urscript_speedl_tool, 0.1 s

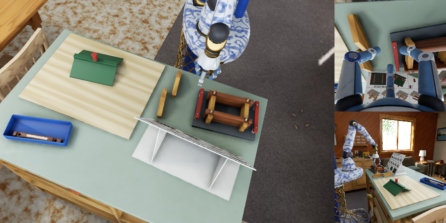R 222 888 697, -3 100 -3, 60 -1 -80, 51, tips 0 -33 147, 29 17 147, -29 17 147. Base. Camera 1022, 6 86 50, 100 -7 0

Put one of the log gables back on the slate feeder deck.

speedl(in_tool([-0.043, -0.111, 0.037, 0.11, 0.00, -0.69]), a=5)
rq_move(164)
set_thumb([0.000, 0.000, 0.000])
set_index([0.000, 0.000, 0.000])
set_middle([0.000, 0.000, 0.000])
set_base([0.000, 0.000, 0.00])
